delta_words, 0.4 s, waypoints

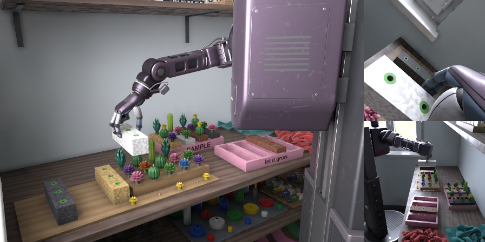R -163 256 848, -2 100 2, -87 0 -48, 42, tips 12 12 104, 20 66 105, 6 67 105, -8 36 47, -18 35 43. Base. Camera 1227, -1 26 97, 100 2 0

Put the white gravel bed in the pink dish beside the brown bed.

R right 90 down 7 away 53 tipnear 2 tipright 1 close 15t502526494i499487498m499486496r500500500l501499501 B500500500
